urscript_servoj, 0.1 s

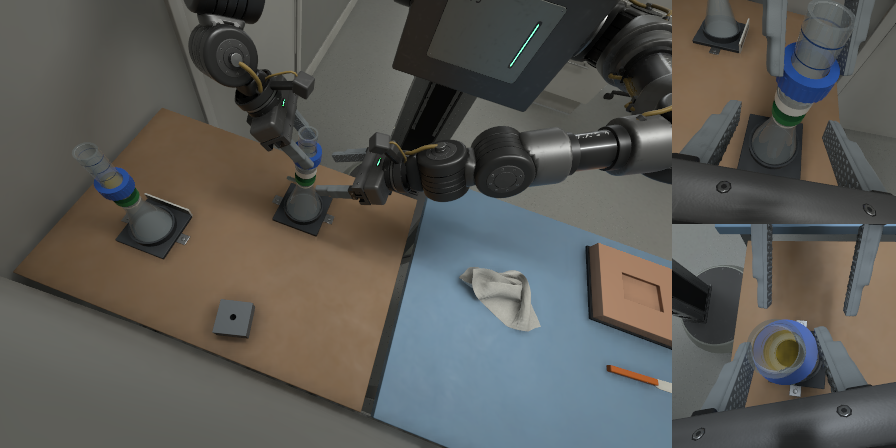R joints 122 47 -121 98 -55 48 -135, 509 -261 231, -16 55 -82, 96 28 0, 54. L joints 103 2 -114 86 -8 14 -81, 523 -206 204, -3 -84 -54, -100 3 1, 75. Torso joints 652. Camera 873 -138 685, -46 -5 -89, -32 94 12
servoj([2.1297, 0.8239, -2.1102, 1.7029, -0.9666, 0.8449, -2.3578]) # right
rq_move(129) # right
servoj([1.8025, 0.0312, -1.9842, 1.5062, -0.1420, 0.2464, -1.4117]) # left
rq_move(81) # left
set_torso([0.652])

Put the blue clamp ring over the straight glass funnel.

servoj([2.0875, 0.8335, -2.1127, 1.7149, -0.9413, 0.8065, -2.3640]) # right
rq_move(151) # right
servoj([1.5807, 0.0345, -1.9548, 1.2725, 0.0842, 0.5785, -1.6169]) # left
